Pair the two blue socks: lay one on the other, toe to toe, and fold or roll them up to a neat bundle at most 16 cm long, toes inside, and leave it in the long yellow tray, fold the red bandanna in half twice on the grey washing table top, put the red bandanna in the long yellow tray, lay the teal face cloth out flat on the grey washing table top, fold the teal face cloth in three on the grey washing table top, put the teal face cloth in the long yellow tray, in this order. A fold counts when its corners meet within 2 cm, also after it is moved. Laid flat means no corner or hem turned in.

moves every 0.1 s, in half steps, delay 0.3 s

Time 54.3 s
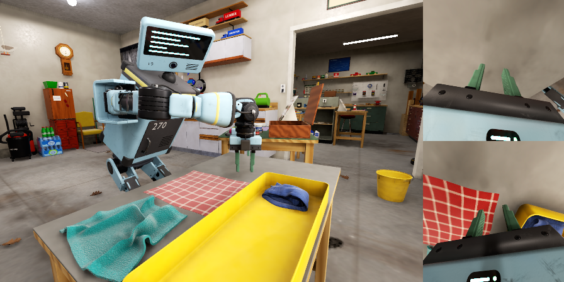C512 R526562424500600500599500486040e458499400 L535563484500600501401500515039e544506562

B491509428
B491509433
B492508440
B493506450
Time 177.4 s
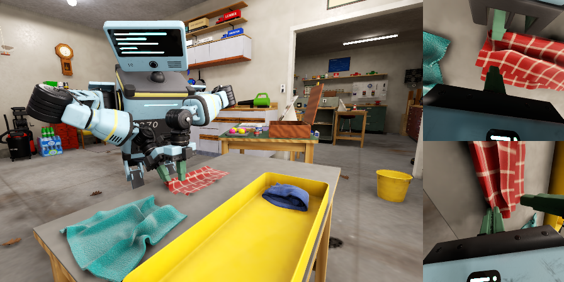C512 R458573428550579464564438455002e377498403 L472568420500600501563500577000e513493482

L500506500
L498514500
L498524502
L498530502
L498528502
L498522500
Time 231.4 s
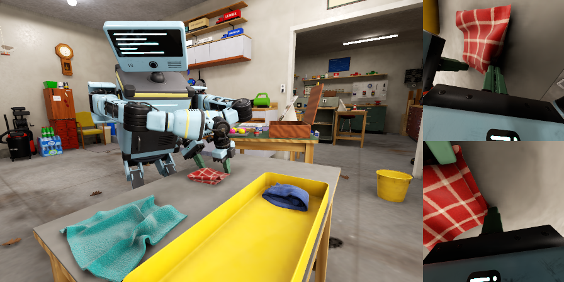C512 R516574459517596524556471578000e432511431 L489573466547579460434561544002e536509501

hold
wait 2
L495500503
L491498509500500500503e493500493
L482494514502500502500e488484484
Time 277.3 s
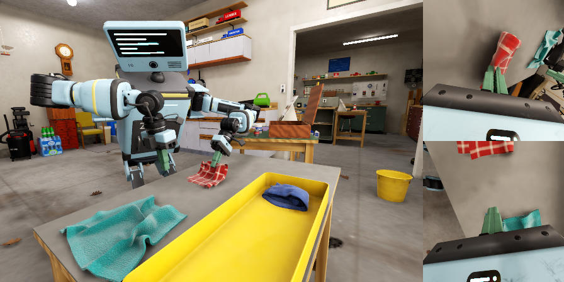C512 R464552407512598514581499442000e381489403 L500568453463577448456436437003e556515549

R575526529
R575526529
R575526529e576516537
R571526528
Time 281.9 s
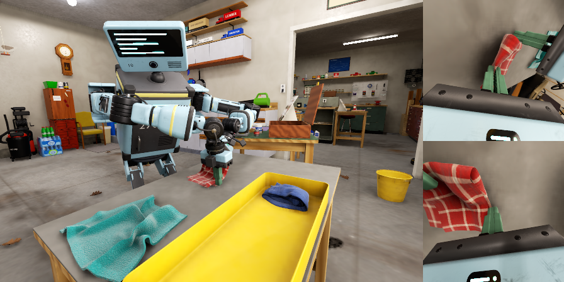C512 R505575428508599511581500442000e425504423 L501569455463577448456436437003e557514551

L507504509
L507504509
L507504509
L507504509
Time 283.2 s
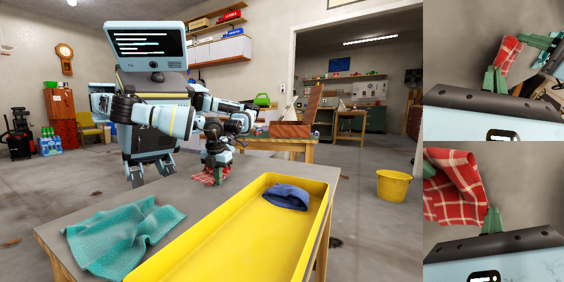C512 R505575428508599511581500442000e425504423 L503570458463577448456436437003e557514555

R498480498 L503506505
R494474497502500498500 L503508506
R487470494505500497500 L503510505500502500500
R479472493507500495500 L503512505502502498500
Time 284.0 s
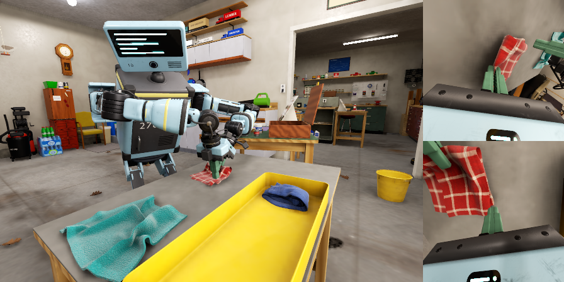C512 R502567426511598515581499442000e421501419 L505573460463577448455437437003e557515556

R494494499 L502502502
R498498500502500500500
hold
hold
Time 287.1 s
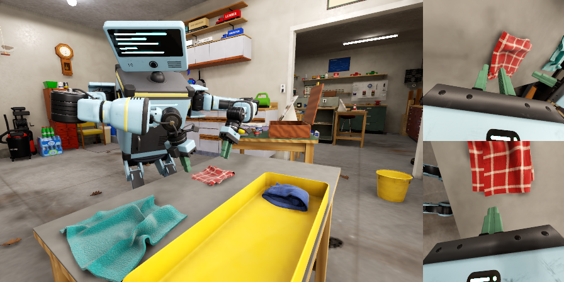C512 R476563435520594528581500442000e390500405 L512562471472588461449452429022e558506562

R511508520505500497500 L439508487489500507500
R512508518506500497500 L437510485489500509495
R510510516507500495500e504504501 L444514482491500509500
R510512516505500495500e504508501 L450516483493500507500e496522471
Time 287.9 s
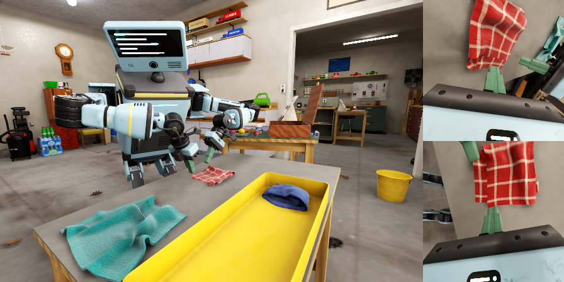C512 R480567441525591534582500442000e392504406 L491566465465580451454440435000e557514553

R509514511 L479522489
R507514511502500498500 L489520492498500502500
R505510507 L494516497
R504508503 L498510500
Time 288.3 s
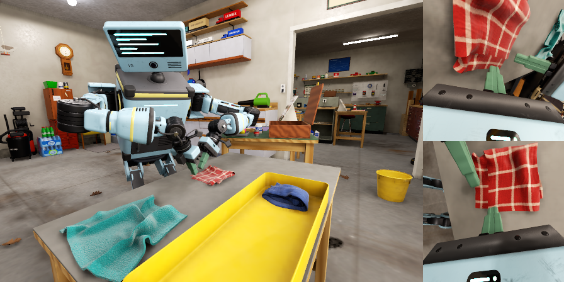C512 R482570444527589538582500442000e393507406 L485571461463577448455436437000e555519548

L500504500
R500502502
hold
hold
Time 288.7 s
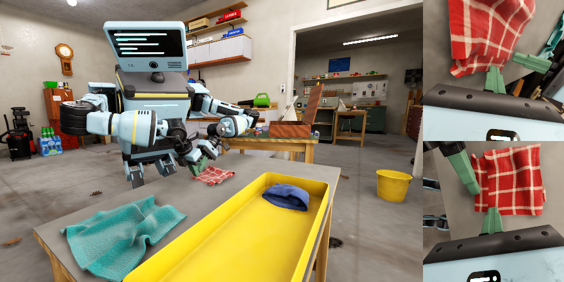C512 R483572445527588539582500442000e394509407 L483574461462576448455436438000e554522547

hold
L500502500
L500504500
L500504500
L500504500
L500506500
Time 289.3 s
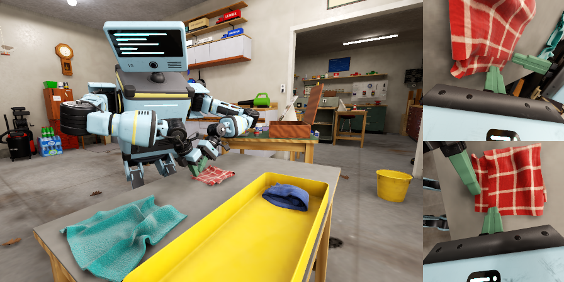C512 R483572446527588539582500442000e394509407 L484574461462577448455436438000e554522547

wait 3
R500502500
R500504500
R498506500
R498508500
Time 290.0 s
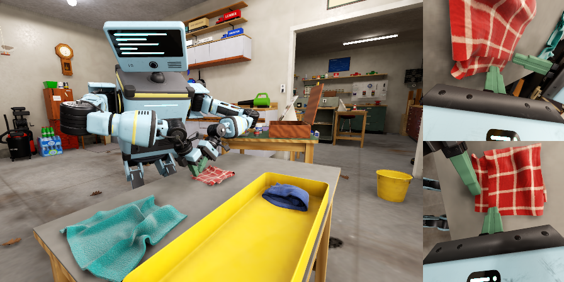C512 R483572446527588539582500442000e394509407 L484575461462576447455435438000e554522547

R498508500
L500504500
hold
hold
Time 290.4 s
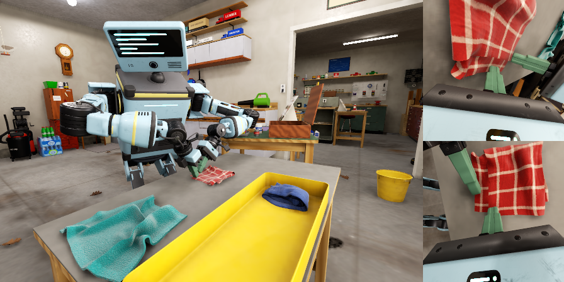C512 R482573446527588539582500442000e394510407 L484575461462576447455435438000e554522547

hold
R502502498
R500504498
R500504500
R497504504
R497504508
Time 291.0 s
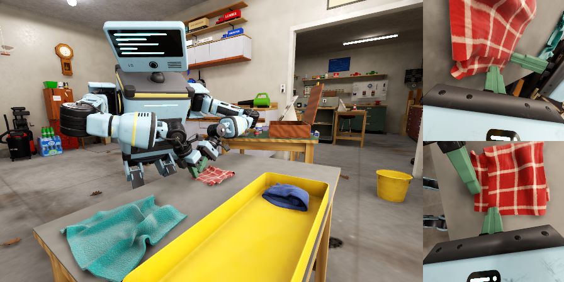C512 R482574445527588539582500442000e394510407 L484575461462576447455435438000e554522547

R492504511
R492504513
R492504513
R492504515
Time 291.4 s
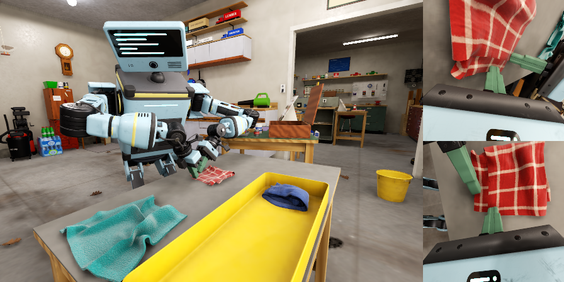C512 R482574446527588539582500442000e394511407 L484575461462576447455435438000e554522547

R492504515
R494504515
R496502516
R496504516
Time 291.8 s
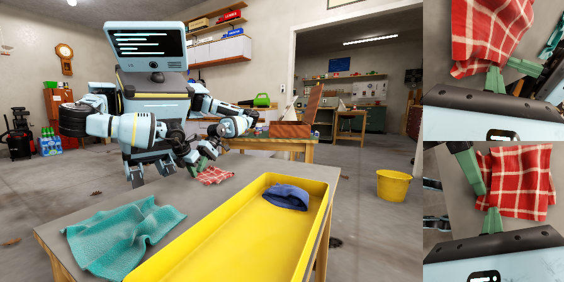C512 R480574449527588538581500442000e393511407 L484575461462576447455435438000e554522547

R498504514
R498504514
R498502512
R499504506
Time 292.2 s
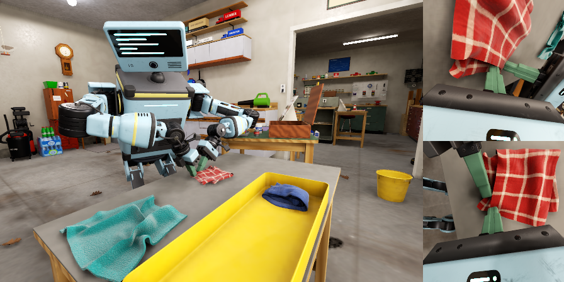C512 R479574452527588538581500442000e393511407 L484575461462576447455435438000e554522547

hold
hold
L500506500
hold
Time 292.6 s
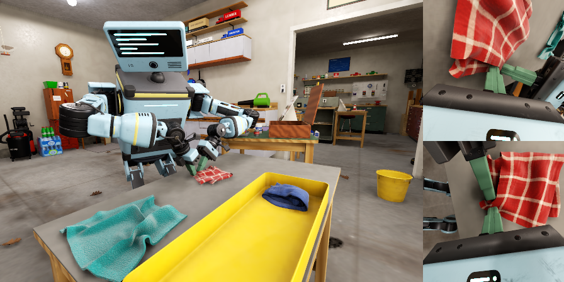C512 R479574454527588538582500442000e393511407 L484575461462576447455435438000e554522547

R501504496 L500504500
R499502490
R500504484
R500504484
R502502484
R504504484
R506504485
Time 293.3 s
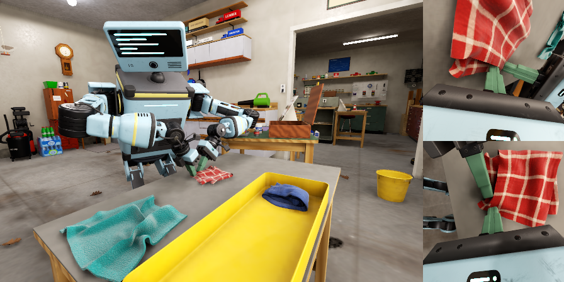C512 R479574452527588539582500442000e393511407 L484575461462576447455435438000e554522547

R506502485 L500506500
R508504485
R508504487
R508502489 L500504500
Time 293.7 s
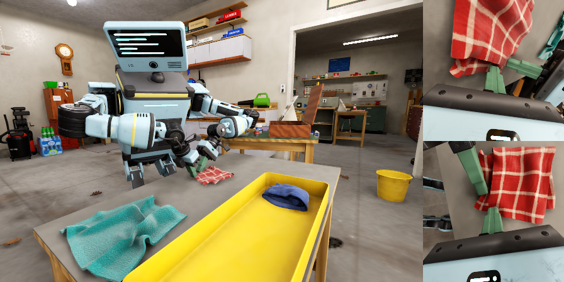C512 R480574448527588539582500442000e392511407 L484575461462576447455435438000e554522547

R508504489
hold
hold
hold
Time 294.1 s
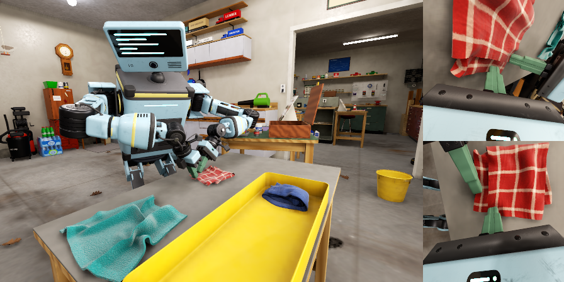C512 R482574446527588539582500442000e393511407 L484575461462576447455435438000e554522547

L501506504
L503504508
L504504515
R500502500 L506504517
L506504517
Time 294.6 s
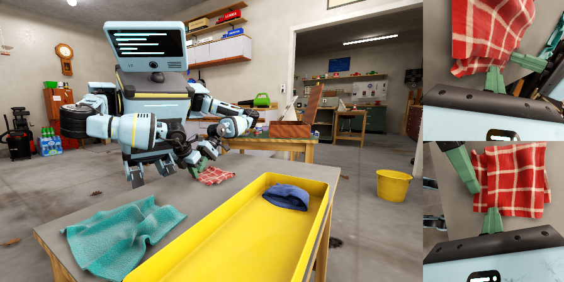C512 R482574445527588539582500442000e393512407 L484575461462576447455435438000e554522548

L508504517
L506504517
R500504500 L506504517
L504504513
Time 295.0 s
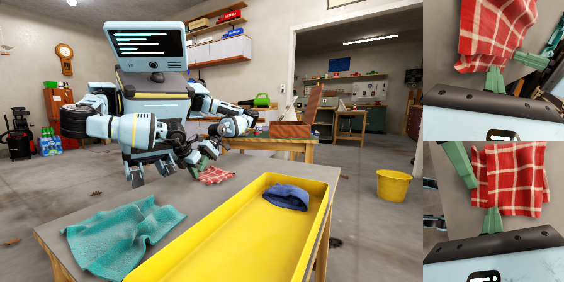C512 R482574445527588539582500442000e393512407 L485575464462576447455435438000e555522551

L503504508
R500502498 L503504505
hold
hold
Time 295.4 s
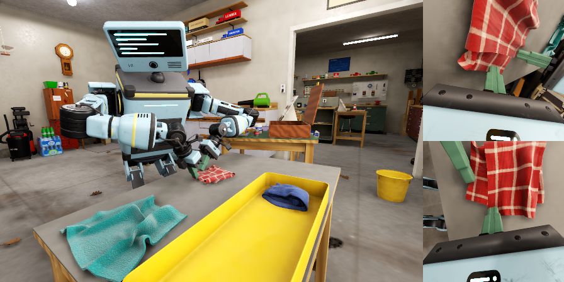C512 R482574445527588539582500442000e393512407 L486575467462576447455435438000e555521554

hold
R500498500
R498492498498504502510
R497484494497516508507
R495480489498528514510
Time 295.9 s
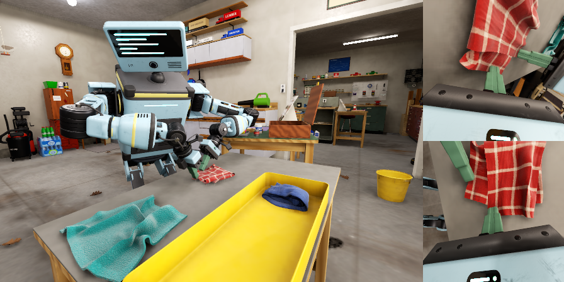C512 R482574445527588539582500442000e393512407 L486575467462576447455435438000e555521555

R492480485499544522500
R488482484498558528507e508456497
R488482482498566532500
R490482484498568532505
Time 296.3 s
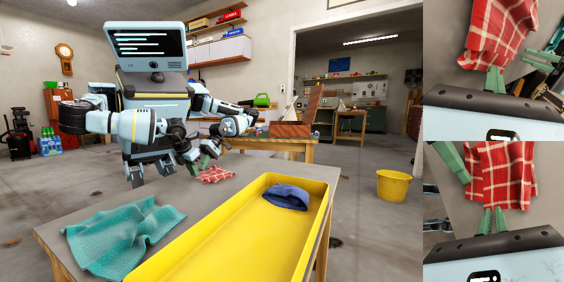C512 R481571444526591533571505430010e393509407 L486575467462576447455435438000e555521555

R493490491498570530500
R496496497496570528500
R502506502495572523500e537476513
R509510507493572519505
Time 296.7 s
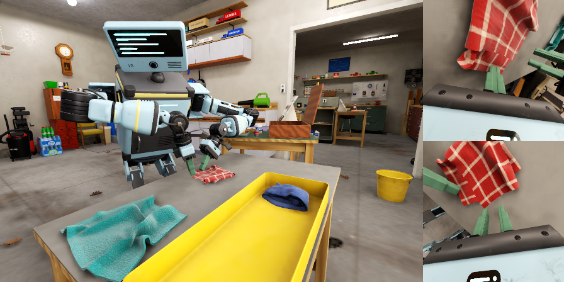C512 R479567440518596521527515405022e396500406 L486575467462576447455435438000e555521555

R509512511493570519500
R507512511494564517500
R505510507494548511500
R503506505495530507500e521490511
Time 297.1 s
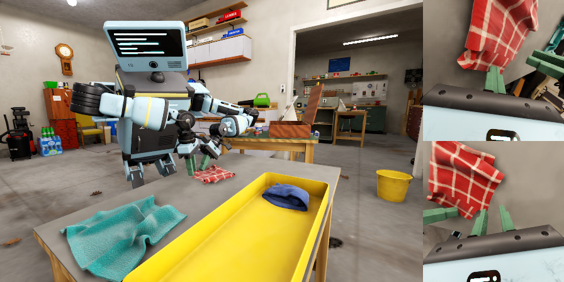C512 R479568441511599511479513403027e403495409 L486575467462576447455435438000e555521555

R502502502497516504500
R502500502500506502500 L500506502
hold
L500504502
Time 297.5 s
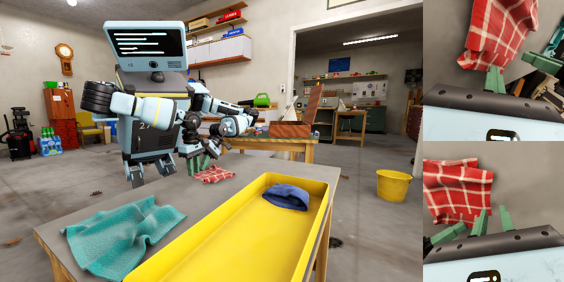C512 R480570443503600504443505418027e410494412 L486575467462576447455435438000e555521555

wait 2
L500504502498498502500
L502506502493498507500
L502504502488500510500
L502504502486500510500
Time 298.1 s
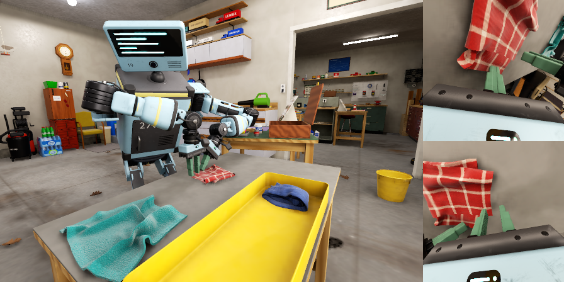C512 R481570443503600504442505419027e410494413 L486575467462576447456435438000e555521555

L502502502489500507500
L500502502495500503500
L500504500
hold
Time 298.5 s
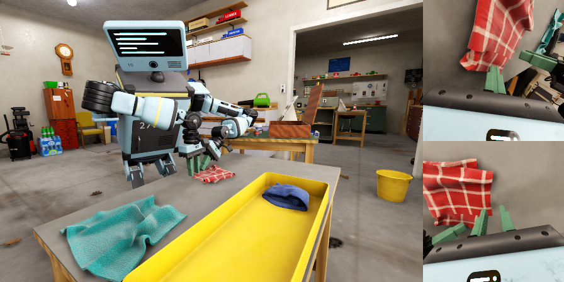C512 R480570443503600504442505418027e410494413 L486574468458568440460427445000e555521560

hold
R499510510500496500500
R497520520500490500500
R497522522500488500500
R498518516500490500500
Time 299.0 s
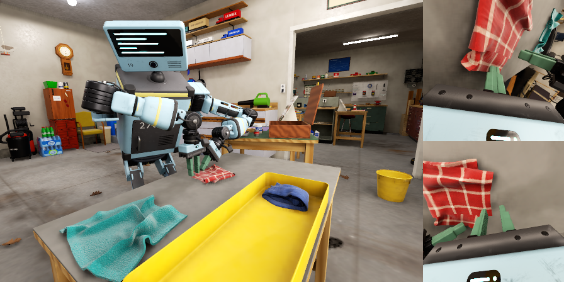C512 R481570443503600504442505418027e410494413 L486574468457567439461426446000e554522562

R501514508500494500500
R502512502
hold
hold
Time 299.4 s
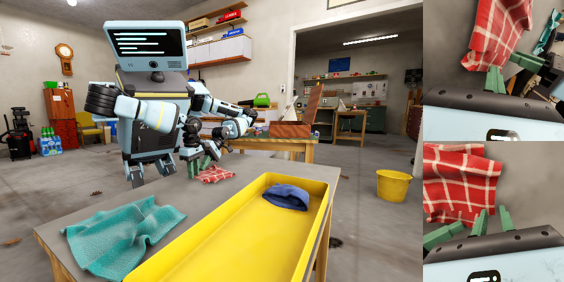C512 R480574447502600504449505414027e412496413 L486574468457567439461426446000e554522562

hold
hold
R500504500
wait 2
R498506500
hold
R500504500500500500493
hold
R502504502500500502488
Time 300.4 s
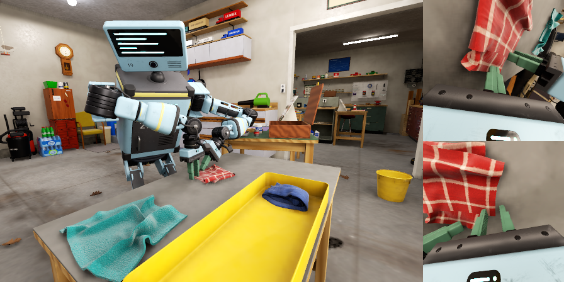C512 R480575447503600504449505414027e412497414 L486574468457567439461426446000e554522562

R501504504
R503506506500500500494
R503506506
R503504506
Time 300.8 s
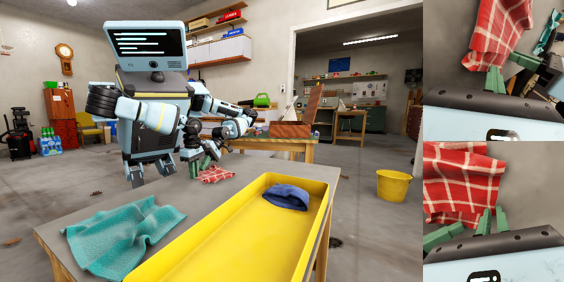C512 R480575448503600504449505414013e412497414 L486574468457567439461426446000e554522562

R503504506
R503506506
R501506506
R501504506
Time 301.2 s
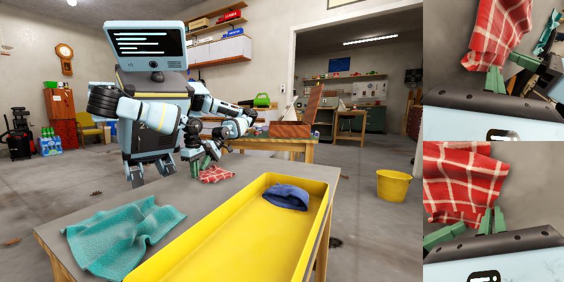C512 R481575449503600504450505414007e413497414 L486574468457567439461426446000e554522562

hold
hold
hold
R500504500500500502497
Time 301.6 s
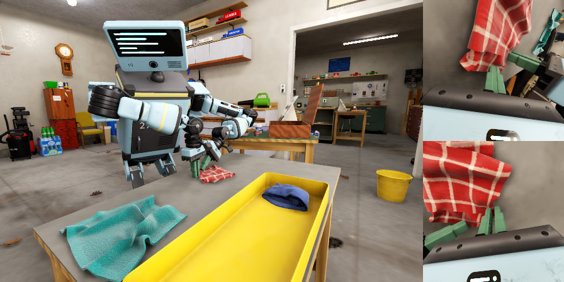C512 R482575450503600504450505414007e414498415 L486574468457567439461426446000e554522562

hold
hold
hold
R498506502502500500497
hold
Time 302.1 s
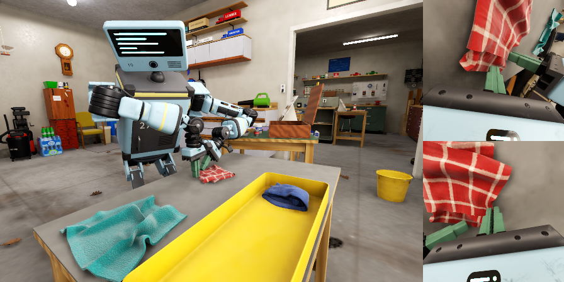C512 R482575450503600504450505414004e414497415 L486574468457567439461426446000e554522562

hold
hold
hold
hold
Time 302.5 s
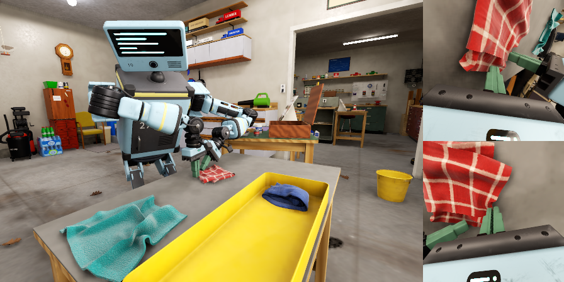C512 R482575450503600505450505414001e414498415 L486574468457567439461426446000e554522562

R500500500
R498494498
R499484494
R499476490
R502474484
R503476480
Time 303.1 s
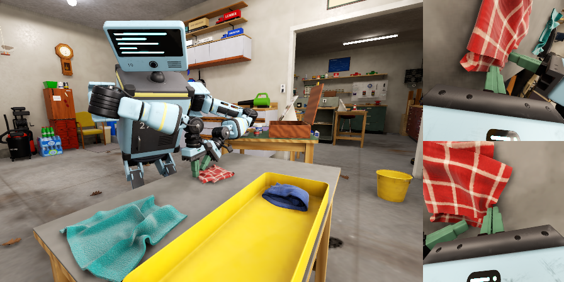C512 R481574450503600504450505414001e414497415 L486574468457567439461426446000e554522562

R502482484
R501488490
R501494494
R501498496
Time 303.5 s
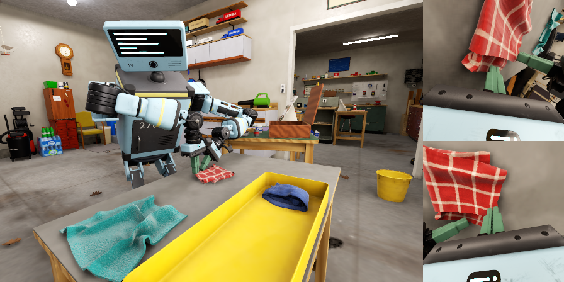C512 R482569447503600504449505414001e412495414 L486574468457567439461426446000e554522562

hold
hold
hold
hold
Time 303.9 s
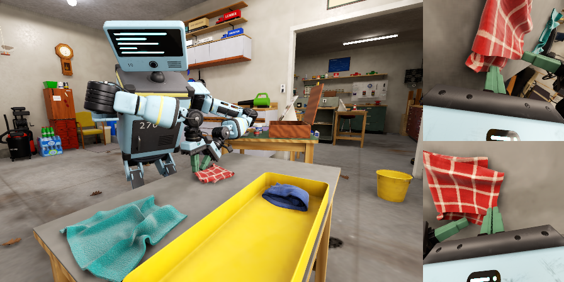C512 R482567445503600505450505414001e412494413 L486574468457567439461426446000e554522562

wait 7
R501496496500492500500
R503494490500482498500
R507488481501470496500
R508484475501458496500
R508484471503450494500e491494495
R508486469503444492500e491494495
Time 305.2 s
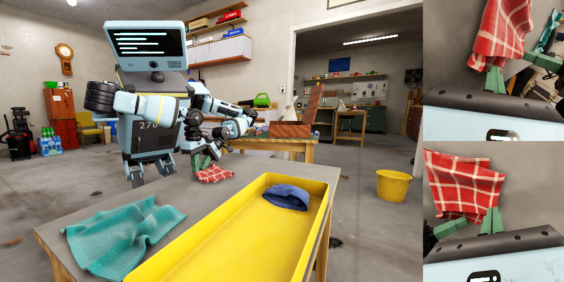C512 R482567444503600505455505411001e411494413 L486574468457567439461426446000e554522562

R509488467501438490500
R509490467502436488500
R507496467502434486500
R507496467502432486500
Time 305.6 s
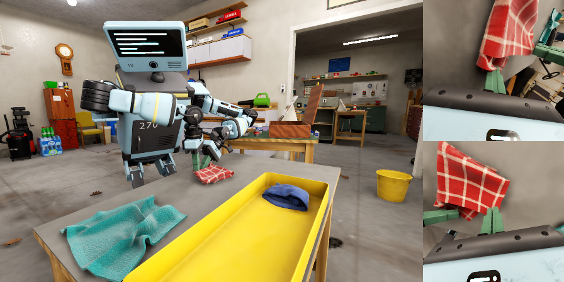C512 R484564438505600507490508401001e409493412 L486574468457567439461426446000e555522562

R504496468502434486500e489510494
R504496472502440488500e490506497
R503498478501456490500e494508497
R502500486501472494500
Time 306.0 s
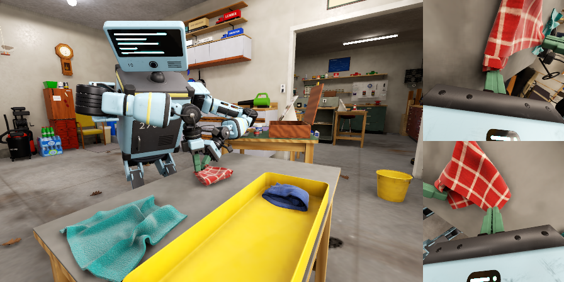C512 R485562431510599512539508408001e405496410 L486574468457567439461426446000e554522562

R501500492499484496500
hold
R500500500500498500500
hold
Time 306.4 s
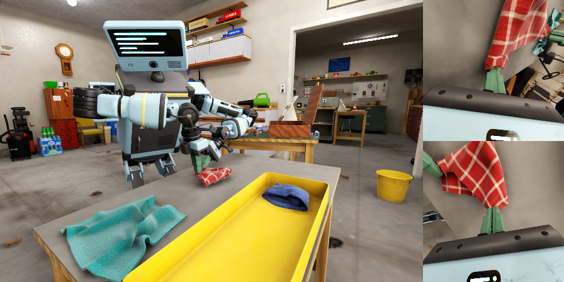C512 R486561426511598517568505427001e404498409 L486574468457567439461426446000e554522562

hold
L500498500
L498492502504500499510
L494484501509504491506
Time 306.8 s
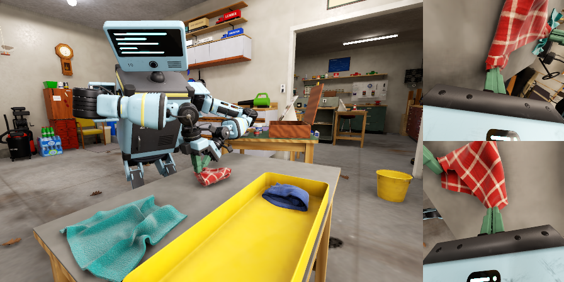C512 R486561426512598517570504429001e404498409 L486574468457567439461426446000e554522562

L490476499514510484511
L484476496523520469500
L483480492530530456511
L483486490536540446500e485456350
